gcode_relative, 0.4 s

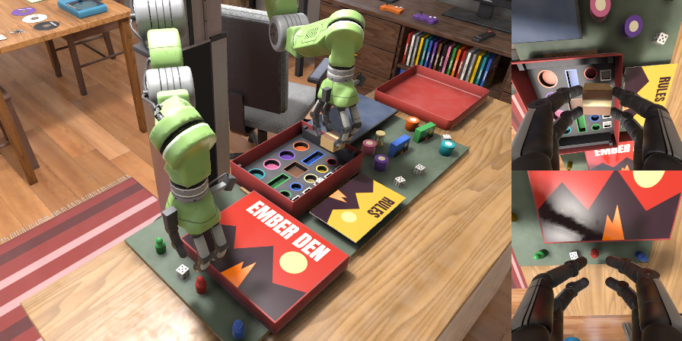R 523 -438 929, 0 0 -100, 100 -1 0, 26, tips 18 -21 146, 18 21 147, -18 21 147, -18 -21 147. L 464 35 928, 7 -7 -100, 99 -10 7, 41, tips 18 29 146, 18 -28 147, -18 -28 147, -18 29 147. Base. Camera 969 -731 1546, -55 54 -63, 70 71 0

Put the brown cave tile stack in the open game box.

T1 G91 G1 X0.0 Y0.0 Z0.0 A0.0 B0.0 C0.0 S26.2
T2 G91 G1 X-46.7 Y-57.8 Z-36.4 A-1.1 B-0.9 C4.4 S24.8
T2 M100 (thumb) 0.0 -3.8 -0.2
T2 M100 (index) 0.0 4.2 -1.3
T2 M100 (middle) 0.0 4.2 -1.3
T2 M100 (ring) 0.0 -4.9 -1.3
